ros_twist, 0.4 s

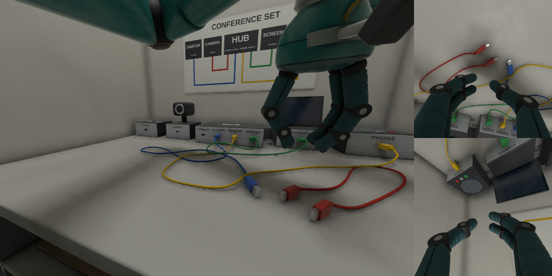R 682 13 1120, 77 -13 -63, 17 99 0, 20, tips 0 -19 145, 12 18 147, -12 18 147. L 410 68 942, 23 4 -97, -47 88 -7, 22, tips 0 20 146, 12 -19 147, -12 -19 147. Base. Head 38 12. Camera 172 57 983, 77 60 -21, 62 -79 0

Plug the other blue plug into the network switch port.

right_twist: {linear: {x: 0.000, y: 0.000, z: 0.000}, angular: {x: 0.00, y: 0.00, z: 0.00}}
right_gripper: {position: 0.020}
right_thumb: {thumb_x: 0.000, thumb_y: 0.000, thumb_z: 0.000}
right_index: {index_x: 0.000, index_y: 0.000, index_z: 0.000}
right_middle: {middle_x: 0.000, middle_y: 0.000, middle_z: 0.000}
left_twist: {linear: {x: -0.068, y: 0.134, z: -0.059}, angular: {x: -0.16, y: 0.38, z: 0.52}}
left_gripper: {position: 0.022}
left_thumb: {thumb_x: 0.000, thumb_y: 0.000, thumb_z: 0.000}
left_index: {index_x: 0.000, index_y: 0.000, index_z: 0.000}
left_middle: {middle_x: 0.000, middle_y: 0.000, middle_z: 0.000}
cmd_vel: {linear: {x: 0.000, y: 0.000}, angular: {z: 0.000}}
head: {pan: 0.00, tilt: 0.00}
